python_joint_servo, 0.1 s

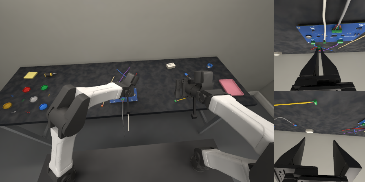R joints -1 -19 135 14 89 0, 400 -302 968, 77 0 -64, 1 100 2, 75. L joints 40 34 93 16 116 33, 491 8 873, 70 -3 -71, -1 100 -5, 7. Head -5 52. Camera 29 -7 1499, 61 -5 -79, -9 -100 0
right.servo_j([-0.014, -0.339, 2.358, 0.242, 1.556, 0.008])
right.gripper.move(0.075)
left.servo_j([0.696, 0.589, 1.615, 0.271, 2.016, 0.570])
left.gripper.move(0.007)
head.move(-0.086, 0.912)

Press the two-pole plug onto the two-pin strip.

right.servo_j([-0.013, -0.334, 2.386, 0.199, 1.564, 0.007])
left.servo_j([0.732, 0.660, 1.579, 0.257, 2.078, 0.579])
left.gripper.move(0.000)
